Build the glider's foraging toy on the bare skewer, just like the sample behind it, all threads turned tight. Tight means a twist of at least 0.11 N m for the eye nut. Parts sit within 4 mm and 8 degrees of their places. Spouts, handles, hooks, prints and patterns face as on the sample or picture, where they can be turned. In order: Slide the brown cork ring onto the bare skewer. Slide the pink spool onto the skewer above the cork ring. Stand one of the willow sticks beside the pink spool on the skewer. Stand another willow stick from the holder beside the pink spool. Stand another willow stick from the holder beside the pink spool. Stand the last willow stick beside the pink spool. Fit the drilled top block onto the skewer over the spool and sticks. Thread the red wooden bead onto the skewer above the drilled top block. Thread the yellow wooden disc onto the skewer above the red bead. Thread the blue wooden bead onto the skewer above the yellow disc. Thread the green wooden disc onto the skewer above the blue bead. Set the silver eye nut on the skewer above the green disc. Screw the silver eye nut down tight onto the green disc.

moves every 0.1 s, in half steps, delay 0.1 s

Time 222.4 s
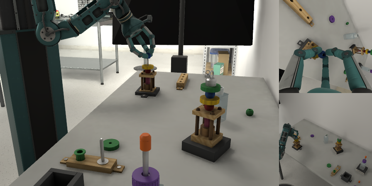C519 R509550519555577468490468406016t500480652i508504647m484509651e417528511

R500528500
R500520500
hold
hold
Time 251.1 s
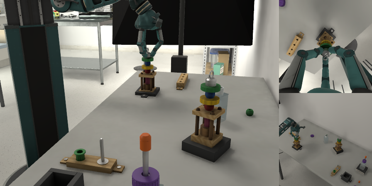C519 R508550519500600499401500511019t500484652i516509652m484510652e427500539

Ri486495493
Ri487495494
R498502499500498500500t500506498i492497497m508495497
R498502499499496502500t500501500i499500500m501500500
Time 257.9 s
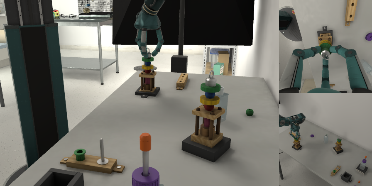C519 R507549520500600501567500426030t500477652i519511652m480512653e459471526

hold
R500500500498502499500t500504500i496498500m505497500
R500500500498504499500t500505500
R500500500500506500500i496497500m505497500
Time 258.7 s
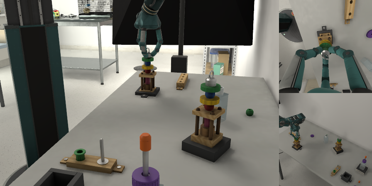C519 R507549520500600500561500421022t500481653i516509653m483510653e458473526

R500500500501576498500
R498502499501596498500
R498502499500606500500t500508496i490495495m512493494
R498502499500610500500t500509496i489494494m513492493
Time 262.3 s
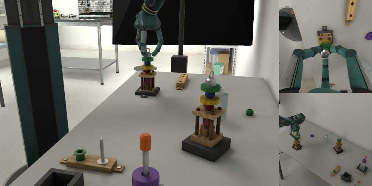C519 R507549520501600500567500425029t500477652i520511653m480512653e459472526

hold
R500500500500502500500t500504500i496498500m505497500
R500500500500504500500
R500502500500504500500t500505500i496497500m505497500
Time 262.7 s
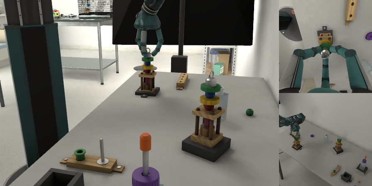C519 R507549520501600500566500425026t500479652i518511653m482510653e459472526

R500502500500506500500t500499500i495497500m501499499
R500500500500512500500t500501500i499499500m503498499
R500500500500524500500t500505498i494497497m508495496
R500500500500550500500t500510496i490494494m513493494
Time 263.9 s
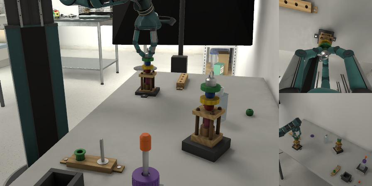C519 R507550519499600499436499424019t500481652i515509652m485509652e437494530

R500500500498612499500m515492492
R499500502498610499500
R501500502499600498500
R501500502501564498500
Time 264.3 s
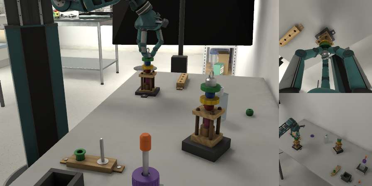C519 R507550519499600499400499491019t500482652i515508652m485509652e428499537

R502500501500526500500
Rt500509496i490494495m513493494
R500500500500500500500t500507497i492495496m511495495
hold
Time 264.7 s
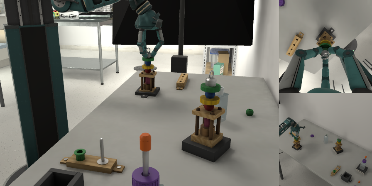C519 R508550519500600499401500511019t500481652i515509652m485509652e427500539

hold
R500500500500498500500t500504498i495497497m507497497
R500500500500490500500t500501500i499499500m501499500
R500500500500470500500t500499500i501500500m499500500
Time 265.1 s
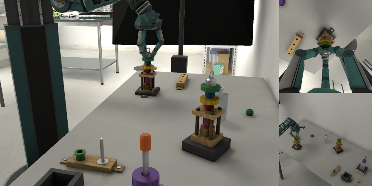C519 R507550520500600500400500510020t500481652i515509652m484509652e427500539

R500500500500448500500t500499500i501501500m499501500
R498500499500424500500t500498500i501501500m498501500
R500498500500408500500t500497500i502501500m498501500
R500498500500400500500i502501499
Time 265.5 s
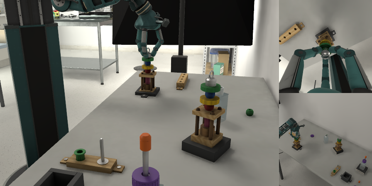C519 R507550520500600499405500468025t500479652i518510653m482510653e428499537

R502498499500398500500t500499499
R502500499502396501500
R502500499502398501500t500501500
R501498498501398498500t500500501m498501500
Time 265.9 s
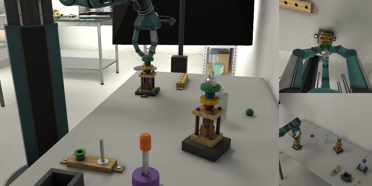C519 R507550520500600499450499413028t500477652i519511652m481511653e436494531

R501498498501398498500i501500501
R500500500500398500500
R499500502500400500500
R501498502500402500500
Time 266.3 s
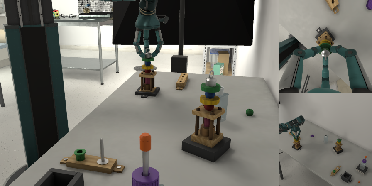C519 R507550519501600500520499402030t500477653i520512653m480512653e448484526

R502498501500410500500t500499500
R500498500499440502500
R498500501
R499500502500496500500
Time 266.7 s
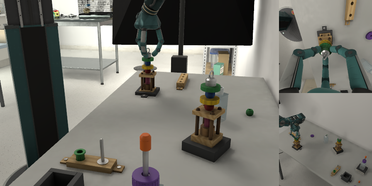C519 R507549520500600500566500425030t500477653i520512653m480512653e459472526

hold
hold
hold
R500500500500502500500t500504500i497498500m504498500
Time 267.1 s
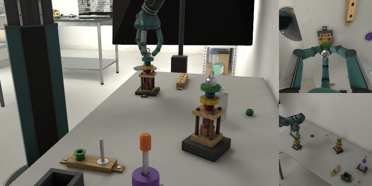C519 R507549520501600500567500426030t500476653i520512653m480512653e459472526

R501500498500504500500t500506500i495497500m505497500
R499500498500504500500m505497500
R500500500500506500500t500506500i495497500m501499500
R499500502500512500500t500503499i497498499m504498498
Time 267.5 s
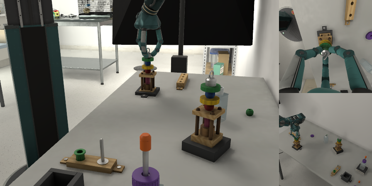C519 R507549520501600500565500424023t500481653i517510653m482510654e459472526

R500500500500524500500t500506497i492496496m509495495
R501502498500550500500t500508496i489494494m513492494
R501502498500576500500t500508496m512493494
R498500499500596500500
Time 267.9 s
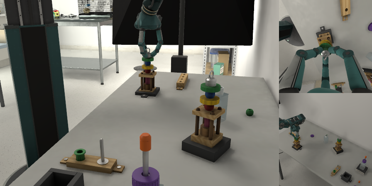C519 R508550520500600500544500410020t500482653i515509653m484510653e456476526

R498500499500606500500t500508496
R498502499500612500500t500509496i489494494m513493494
R499502502500614500500t500510495i487493493m514492493
R499502502500612500500t500511495m515491492
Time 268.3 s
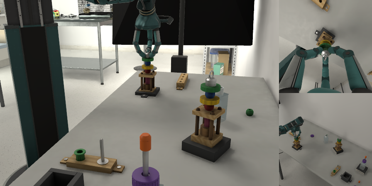C519 R507550519500600499470499405019t500482652i515509652m484509653e443488528

R499500502500610500500i487493493
R499500502500612500500
R499500502500612500500
R499500502498610499500
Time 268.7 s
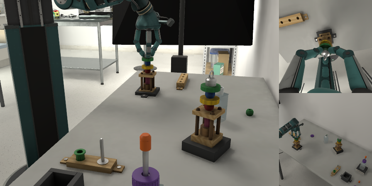C519 R507550520499600500411499455019t500483652i515509652m484509653e432497534

R499500502498600499500
R502500501499566498500
hold
R500500500t500509496i489494494m513493494
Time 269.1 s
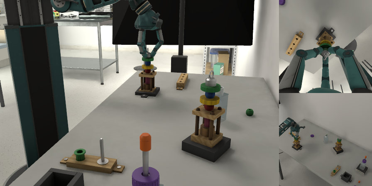C519 R508550520500600499401500511019t500483652i515509652m484509653e427500539

Rt500507497i491495495m510494495
hold
hold
R500500500500498500500t500505498i494497497m507496497
R500500500502492501500t500501499i498499499m502499499
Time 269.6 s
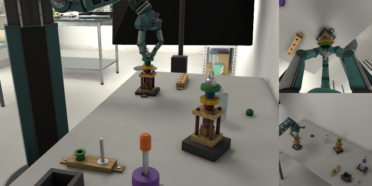C519 R507550520500600499401500511020t500482652i515509652m484509653e427500539

R500500500502470501500t500499500i501500500m499500500
R500500500500446500500t500499500m499501500
R500500500500422500500t500498500i501501500m499501500
R500500500500408500500t500498500i502501500m498501500
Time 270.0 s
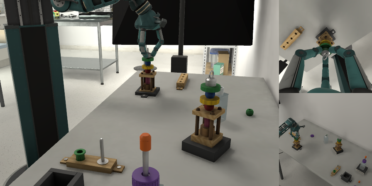C519 R507550520500600499401500484024t500480653i517510653m482510653e427500538

R500498500500400500500t500497500i503502500m497502500
R501498498500398500500m498501500
R501498498500398500500i501501500
R501498498500398500500
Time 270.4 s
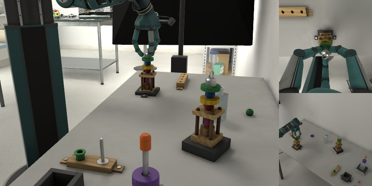C519 R507550520500600499435499424030t500477653i520511653m480512653e434496532

R502500499500398500500
R502500499502400501500
R500500500502398501500
R500498500500398500500
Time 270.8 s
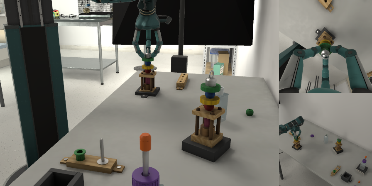C519 R507550519500600500501500400030t500477653i520512653m480512653e445487527

R501498502500400500500
R501498502500410500500
R499498502502442501500
R498500501502476501500
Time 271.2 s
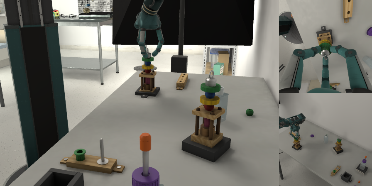C519 R508549520501600500563500422030t500477653i520512653m480512653e457474526

hold
hold
R501500498498502499500t500503500i497498500m504498500
R502500499498504499500t500505500i495497500m505497500
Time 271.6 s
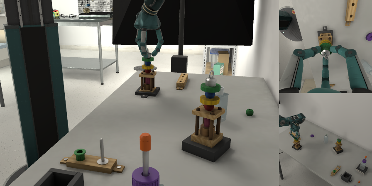C519 R507549520500600501567500425030t500477653i520511653m480512653e459472526

R502500501500504500500t500505500m505497500
R500500500500506500500t500501500i495497500m506497500
R500500500500514500500t500503498i497498498m505497497
R498502499500524500500t500507496i492495495m509495494
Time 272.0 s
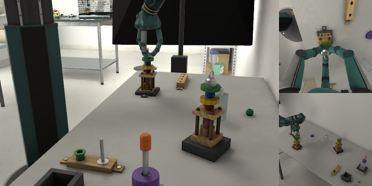C519 R508549520501600500564500423022t500480653i516509653m484509654e459472526

R500502500500550500500t500512495i487492493m514492492
R500500500500576500500t500512495i486492492m514492492
R500500500500596500500
R498500499500606500500i487492493
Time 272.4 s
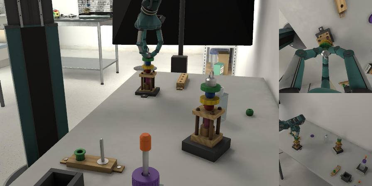C519 R508550520500600500528500404019t500482652i515509652m484509652e453479526

R498500499500612500500
R498502501500612500500
R499502502500612500500
R499500502500612500500
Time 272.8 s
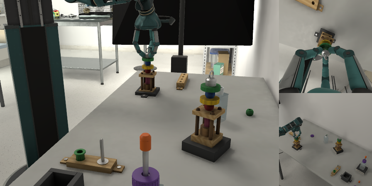C519 R507550519500600499452499412019t500482652i515509652m485509652e440491529

R499500502500612500500
R499500502498612499500
R500500500498608499500
R501500502501600498500
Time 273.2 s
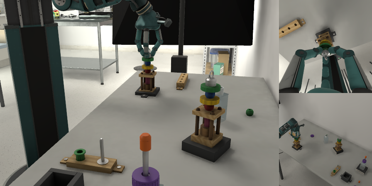C519 R507550519499600499404499473019t500482652i515509652m485509652e429499535

R501500502501564498500
R502500501500528500500
hold
R500500500500500500500
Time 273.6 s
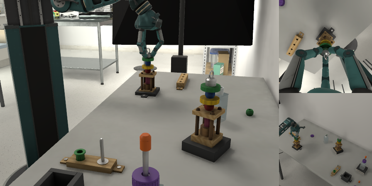C519 R508550520500600500401500512019t500482652i515509652m485509652e427500539

hold
hold
R500500500500496500500t500508497i490494495m510494495
R500500500500490500500t500503499i497498499m504498499
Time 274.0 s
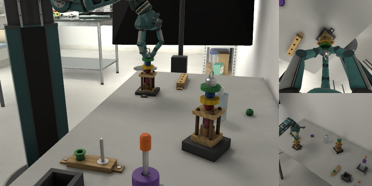C519 R507550520500600500401500511019t500482652i515509652m485509652e427500539

R500500500500470500500t500499500i501500500m499500500
R500500500500448500500t500499500i501501500m499501500
R500500500500424500500t500498500i501501500m499501500
R500498500500408500500t500498500i502501500m498501500
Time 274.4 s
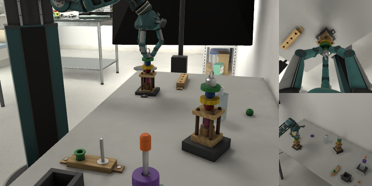C519 R507550520500600499401500484023t500480652i517510653m483510653e427500538

R500498500500400500500t500497499i502501499
R501498498500398500500t500499499
R501500498500398500500
R502498499500398500500m499501499
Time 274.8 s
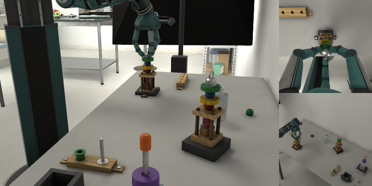C519 R507550520500600499435499424027t500478652i519511652m481511653e433496532

R502498499502398501500t500499501i500500501m499501500
R501500498502398501500i501500501
R500500500500398500500
R499500502500398500500
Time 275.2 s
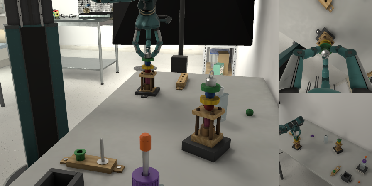C519 R507550519500600500502500400029t500477652i520511653m480511653e445487527

R501498502500400500500
R500498500500410500500
R499498502500442500500
R499500502502476501500
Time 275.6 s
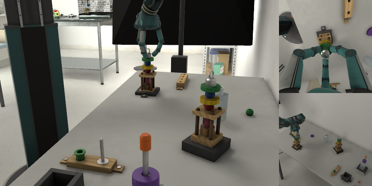C519 R507549520501600500563499422029t500477653i520512653m480511653e457474526

R500500500
hold
Rt500503500i497499500m503498500
R500500500498502499500t500505500i496497500m505497500
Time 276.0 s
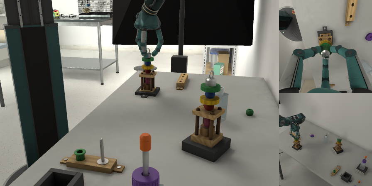C519 R507549520501600501567500426029t500477653i520512653m480511653e459471526

R500500500498504499500t500505500i495497500
R499500502500504500500t500505500i495497500m505497500
R500500500500506500500t500501499i498499499m503498498
R500500500500514500500t500505497i493496496m508495495
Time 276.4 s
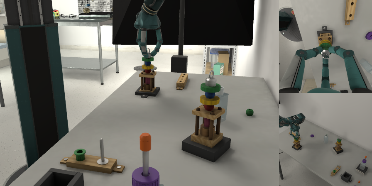C519 R507549520501600500565500424022t500481653i516510653m483510654e458473526

R500502500500524500500t500509495i488493493m513492492
R501500498500550500500t500511495i486492492m515491492
R501500498500576500500
R500500500500596500500t500508496i489494494m512493494
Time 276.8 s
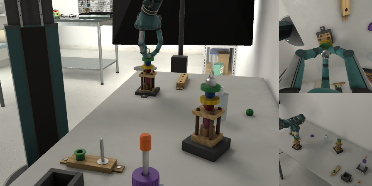C519 R508550520500600500543499410019t500482652i516509652m484509652e455476526

R498500501500606500500t500507497i490494495m511494495
R498500501500612500500t500508497i489494495m512493494
R498502501500612500500t500509496i488493493m514492493
R499502502500612500500t500510496i487492493
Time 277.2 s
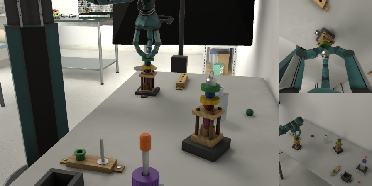C519 R508550520500600499470499405020t500482652i516509652m484509652e443489528

R500500500500612500500
R500500500500612500500
R499500502500612500500
R499500502498610499500
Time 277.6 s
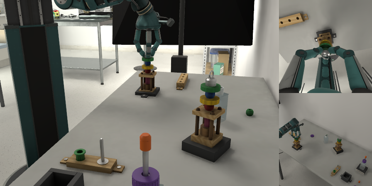C519 R507550519499600500411499455019t500482652i515509652m484509652e432497534

R499500502499600498500
R501500502499564498500
hold
Rt500508497i489494495m512493494
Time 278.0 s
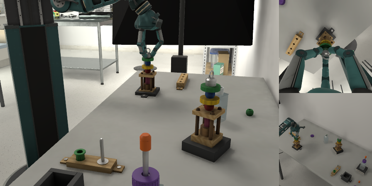C519 R507550520500600499401500511019t500482652i515509652m484509652e427500539

Rt500507497i491495496m510494495
Rt500505498i493496497m508495497
R500500500502498501500t500502499i497499499m503498499
R500500500502492501500t500499500i500500499m499500500
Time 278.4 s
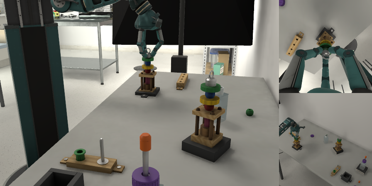C519 R507550520500600499401500511020t500482652i516509652m484509653e427500539

R500500500500470500500t500499500i501500500
R500500500500446500500t500498500i501501500m499501500
R500500500500424500500t500498500i502501500m498501500
R500500500500408500500t500498499m497501499
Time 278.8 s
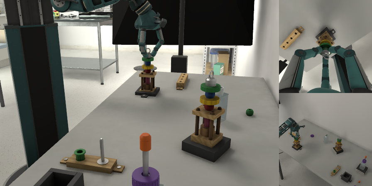C519 R507550520500600499401500484024t500480652i518510653m482510653e427500538

R500498500500400500500i502501499
R501498498500398500500t500499500i501500500
R501498498500398500500
R501500498500398500500
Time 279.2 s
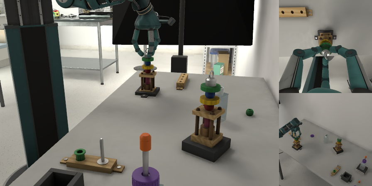C519 R507550520500600499435499424028t500478652i520511652m480511652e433496532

R502500499502398501500t500499500
R502500499502398501500
R502498501500398500500
R500498500500400500500i501500500
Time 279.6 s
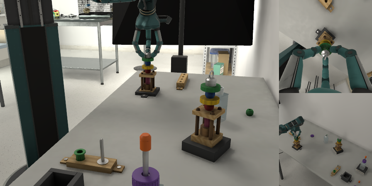C519 R507550520500600500502499400029t500477652i520511652m480512652e445487527

R500498500500400500500
R499498502502408501500
R499500504502440501500
hold
